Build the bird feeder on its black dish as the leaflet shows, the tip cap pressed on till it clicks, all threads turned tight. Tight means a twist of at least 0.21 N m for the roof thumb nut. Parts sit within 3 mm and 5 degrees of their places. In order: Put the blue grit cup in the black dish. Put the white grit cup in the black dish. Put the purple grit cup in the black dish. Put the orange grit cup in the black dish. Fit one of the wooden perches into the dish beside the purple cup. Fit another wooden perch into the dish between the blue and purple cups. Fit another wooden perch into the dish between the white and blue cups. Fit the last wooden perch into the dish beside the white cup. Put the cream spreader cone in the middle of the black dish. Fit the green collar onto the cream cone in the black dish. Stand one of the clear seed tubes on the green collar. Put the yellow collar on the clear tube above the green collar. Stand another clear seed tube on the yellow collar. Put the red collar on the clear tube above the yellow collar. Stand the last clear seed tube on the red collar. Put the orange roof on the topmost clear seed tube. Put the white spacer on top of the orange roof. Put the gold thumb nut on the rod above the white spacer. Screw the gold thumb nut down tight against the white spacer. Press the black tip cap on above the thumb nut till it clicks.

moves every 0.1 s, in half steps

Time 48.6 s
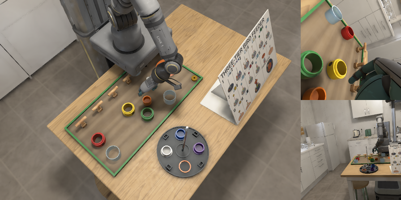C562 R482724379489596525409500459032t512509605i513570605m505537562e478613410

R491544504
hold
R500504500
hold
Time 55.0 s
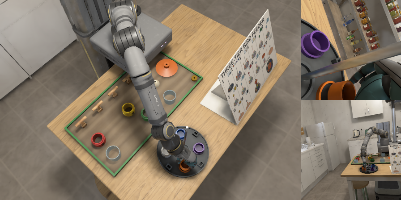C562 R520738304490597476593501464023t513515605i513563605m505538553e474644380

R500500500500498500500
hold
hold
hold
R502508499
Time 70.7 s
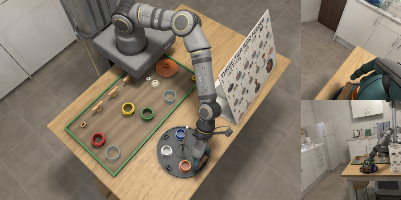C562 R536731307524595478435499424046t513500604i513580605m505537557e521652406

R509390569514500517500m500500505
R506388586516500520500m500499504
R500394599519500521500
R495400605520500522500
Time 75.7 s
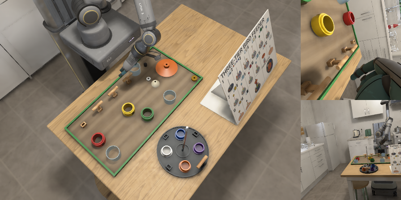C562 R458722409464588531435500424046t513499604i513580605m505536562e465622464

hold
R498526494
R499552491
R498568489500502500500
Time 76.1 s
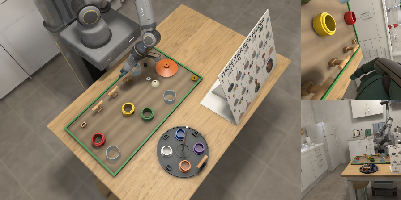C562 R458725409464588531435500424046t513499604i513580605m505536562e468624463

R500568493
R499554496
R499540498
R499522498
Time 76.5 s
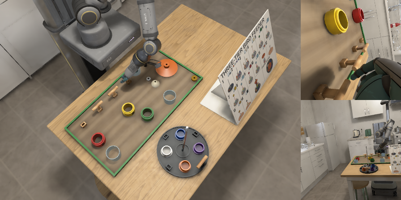C562 R458734408464588531435500424046t513499604i513580605m505536562e474631462

hold
hold
hold
hold
Rt500505500i500494500
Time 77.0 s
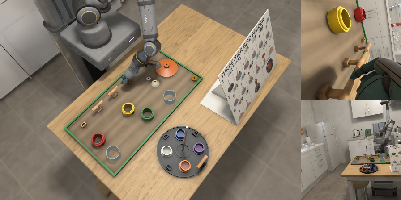C562 R458736408464588531435500424046t513499604i513579605m505536562e475631461

hold
Ri500495500
Rt500504500i500494500
Rt500501500i500498500
Rt500505500i500495500m500500499
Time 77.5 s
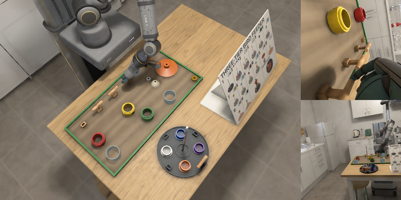C562 R458736408464588531435500424039t513504604i513573605m505536562e475631461

Rt500509500i500492500m500500497
hold
R499496498t501509500i501490500m500500497
R499488498t500509500m500500497
R499474498
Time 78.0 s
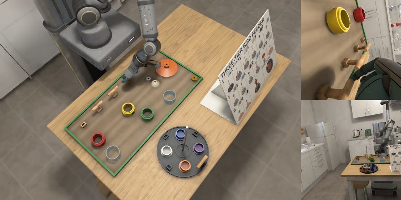C562 R458735408464588531435500424037t513504604i513572605m505536557e474631461

R499460498m500500497
R513456487499492498500
R535462466499478496500
R556472444498464494500m500500498
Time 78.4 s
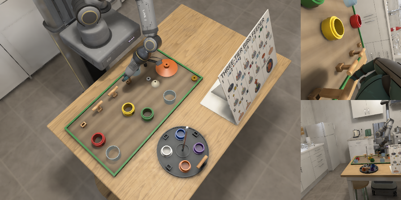C562 R460728405464589528439501420037t513504604i513572605m505536555e471627462

R569484431500456493500
R574492425500454493500
R576496423500452493500t501509500i500491500m500501499
R579498424500452493500
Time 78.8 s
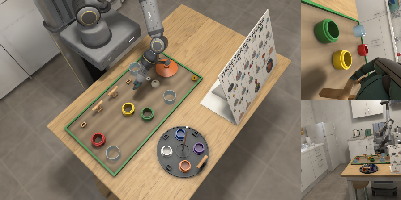C562 R472727393461590519461503408038t513505604i513573605m505537553e472628460

R579500424500452493500
R579500424502452492500
R577502425502452492500
R577502425503452491500
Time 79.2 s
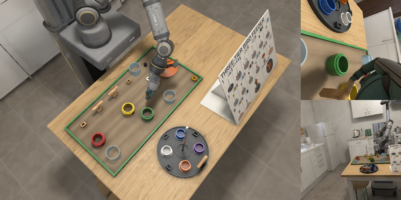C562 R485727381461592510487505401038t513504604i513573605m505537553e475630455

R577502425503452491500
R579500424504452492500
R579500424504452492500
R579500424504452492500
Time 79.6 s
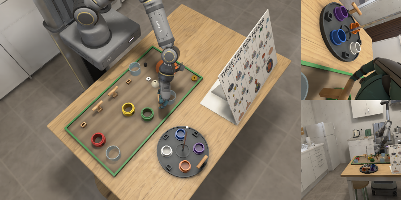C562 R498727369463593502513508401038t513505604i513573605m505537553e476632447

R578502427504454492500
R580500426504452492500
R580502426505452494500
R580500426505452494500
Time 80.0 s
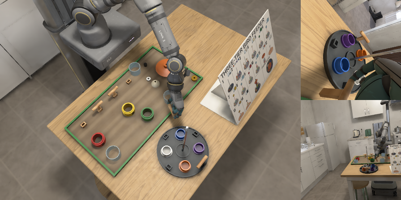C562 R511728358466594495539510408038t513505604i513573605m505537553e476634436

R580500426507452493500
R581500427507452493500
R581500427508452494500
R580500426508454494500
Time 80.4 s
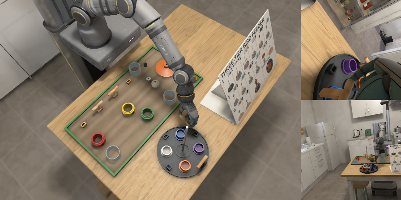C562 R524728346470595491561512422038t513505604i513573605m505537553e474640421

R576500423508454494500
R558500433507462495500
R534500455504474495500
hold
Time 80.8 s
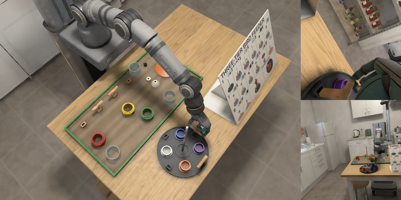C562 R533728337473596488575513436038t513505604i513573605m505537553e471652408

R504500492
hold
hold
hold
Rt499509500
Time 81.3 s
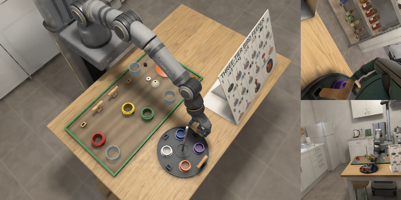C562 R534728336474596488576513437038t513505604i513573605m505537553e470653407

hold
R498498501
hold
R497500502
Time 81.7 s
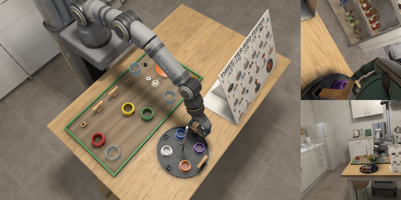C562 R534728336474596488576513437038t512505604i513573605m505537553e470653407

R498500501
hold
hold
R500510500502502499500
R499520498
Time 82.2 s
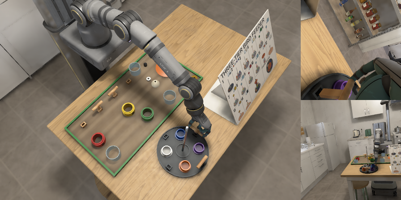C562 R534729336475596489576513436038t512505604i513573605m505537553e470653407

R499522498503502498500
R499518498502502499500
hold
R500504500
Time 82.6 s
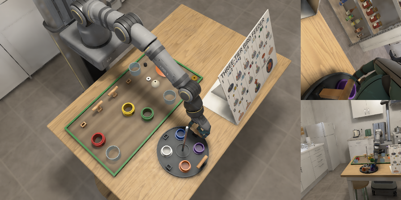C562 R534732336475596490576513436038t512505604i513573605m505537553e470655407

R498502497
R497502495498500501500
R503502501487500506500t502509500
R508504509475498513500
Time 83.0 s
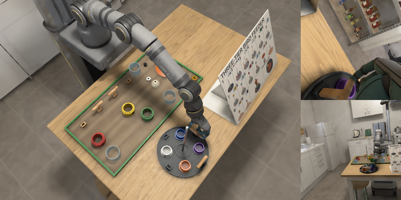C562 R534732336473595487575512435038t513504604i513573605m505537553e471656407

R510506522462498512500
R505508525456500506500
R500510522466500499500
R498510511
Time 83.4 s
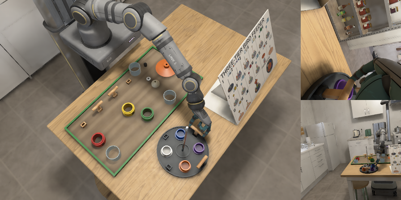C562 R534734339470590467575501434038t513504605i513572605m505537553e478654418

R498514504
R498516501t499509500
hold
hold
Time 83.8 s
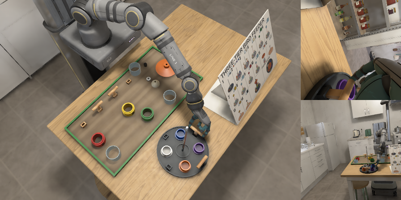C562 R534736339471589466575499434038t512504604i512572605m505537553e480655420

hold
R499502498
hold
Rt500504500i500495500
R499500498t501500500i501500500
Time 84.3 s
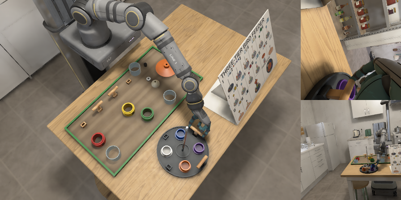C562 R534736339471589466575499434038t512504604i512573605m505537553e480655420

Rt500499500i500501500
Rt500499500i500502500
Rt500498500i500502500
Rt500497500i500503500
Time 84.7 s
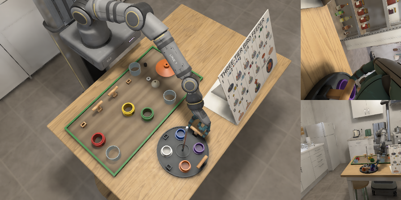C562 R534736339471589466575500434042t512502604i512575605m505537553e479655420

R500488500t500496500i500505500m500499503
R500474500t500498500m500500505
R484458509500492500500t501499500m500500505
R454450525502476499500m500500505
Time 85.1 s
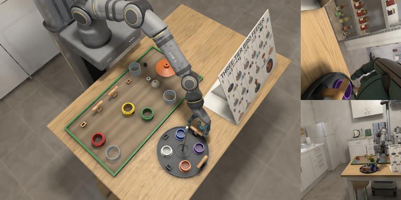C562 R533732339471589465577500436047t512499604i512580605m505537558e479652421

R423454541503462498500m500500504
R403466552505452497500m500500504
R393478559508450497500
R389484562508448497500
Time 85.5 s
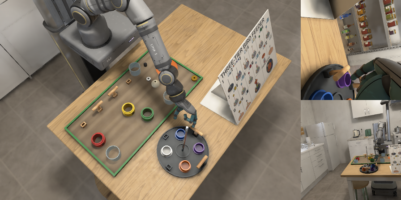C562 R519727347482591462590499456047t513499604i512580605m505537562e470633422

R391488563508448497500
R391488563506448498500
R391490563507448500500e385440470
R391490563507446500500e394452480
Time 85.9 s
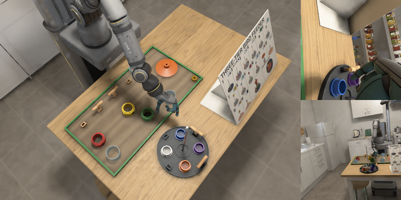C562 R502725356494592460599500483047t513499604i512580605m505537563e452620417

R391492563509446499500
R389494562510446500500
R389494562510448500500
R388494560509448503500
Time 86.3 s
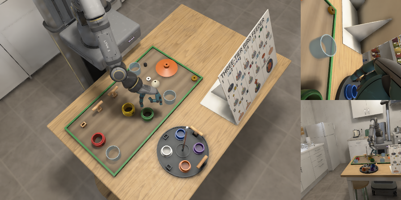C562 R485723366505593463599499513047t513499604i512580605m505537563e439615416

R388496560509448503500
R388496560509448503500
R387494558508448504500
R387494558508448504500
